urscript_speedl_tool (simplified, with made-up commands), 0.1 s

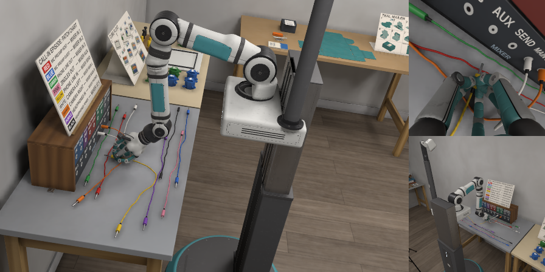R -215 1147 1526, -70 71 10, 35 22 91, 4, tips 0 -8 144, 8 -3 143, 4 6 142, -4 14 145, -10 -8 145. Camera 1169, 7 55 83, 99 -13 0

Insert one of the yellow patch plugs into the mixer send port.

speedl(in_tool([0.012, -0.003, -0.009, 0.00, 0.00, 0.00]), a=5)
rq_move(233)
set_thumb([0.000, 0.000, 0.000])
set_index([0.000, 0.000, 0.000])
set_middle([0.000, 0.000, 0.000])
set_ring([0.000, 0.000, 0.000])
set_little([0.000, 0.000, 0.000])
